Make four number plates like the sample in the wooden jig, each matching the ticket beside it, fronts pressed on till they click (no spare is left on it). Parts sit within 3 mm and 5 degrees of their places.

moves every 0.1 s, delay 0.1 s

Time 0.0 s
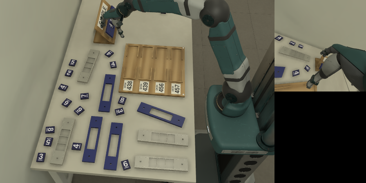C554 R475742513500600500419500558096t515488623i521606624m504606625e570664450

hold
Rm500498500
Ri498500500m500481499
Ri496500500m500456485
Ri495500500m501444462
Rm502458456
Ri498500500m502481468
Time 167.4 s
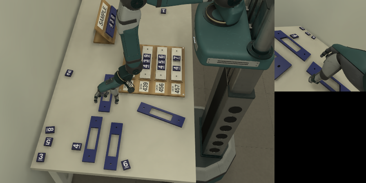C554 R468786438492597478400492500054t515500625i515594626m506543574e503650454

R478506435486504497500
R480510440488504496500
R484515454491503497500
R490518470494502498500
R496513486
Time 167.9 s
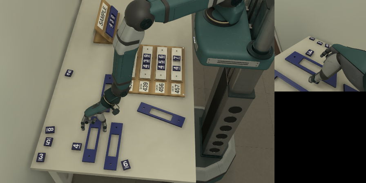C554 R457791406497591458400499507054t515500625i515594626m506543574e507659439

hold
hold
hold
R499500501
R499501501t500505500i500495500
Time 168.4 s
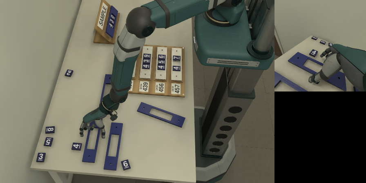C554 R456794402497589455400500507054t515500625i515594626m506543574e508663437

R500508500499501500500t500511500i500489500
R500514500i500489500
R500513501t500510500i500489500
R499509501t500509500i500496500
Rt500503500i500495500
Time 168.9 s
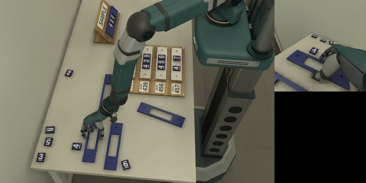C554 R456799402497589455400500508036t515512625i515581626m506543574e508668438

Rt500498500i500499500
Rt499501500i500495500m500500499
Rt500505499i501492499m500500497
R500502501501499500500
R497501502508492500500t500508499i501492499m500500497
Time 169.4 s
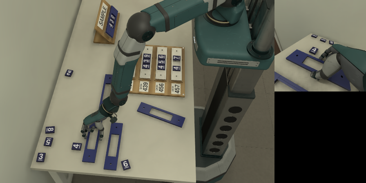C554 R456799402496589455400500508034t516512625i515578626m506544573e508669438

R494500503515486500500i500493499m500500497
R492500504518482501500
R492500505517482502500t497508500m500500497
R493500505516482502500
R493500505515482503500m500500497
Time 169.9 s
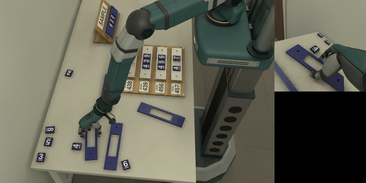C554 R453799405503598480402500481033t518512624i515577625m506544568e508667439

R493501505514482505500
R493501505513482506500t497508499m500500497
R494501505513482506500
R494501505513482507500
R495501505512482508500m500501499
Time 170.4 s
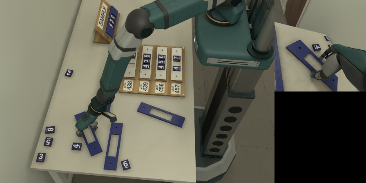C554 R449799408498600503412500453033t516513624i515577625m506544564e507666439

R495502506512482509500
R495502506512482510500
R496502506511482512500
R496503507511482513500
R497503507511483514500
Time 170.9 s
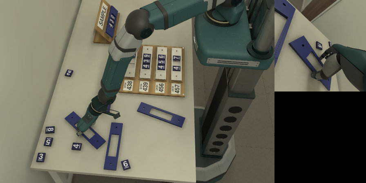C554 R445799412473594522435499424033t514513624i515577625m506545563e507667440

R498502504507490509500
R499500502
R499490501t502508500
R501478503
R509470513500502500500
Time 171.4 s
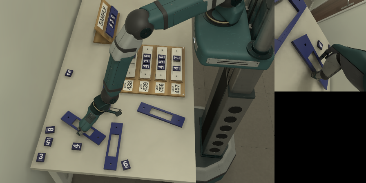C554 R444796414461588526445500417033t515513624i515577625m506545563e507667440

R519469526499504499500
R528476539499507498500
R535486549499509498500
R537493553499510498500
R538496554499511498500
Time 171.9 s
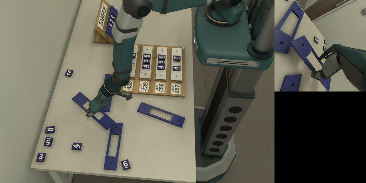C554 R458784431466590528436499423033t516513625i515577625m506545563e505650445

R538498554498512498500
R538499554498513498500
R537499555499513498500
R537500555499514499500
R538500555498516499500
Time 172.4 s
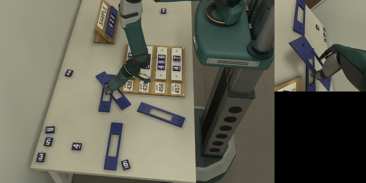C554 R478783459475592531421499439033t516513625i515577625m506545563e502646460

R538501555498517498500
R537501555499518498500
R537501555499519499500
R537503555498521499500
R538504554498523499500
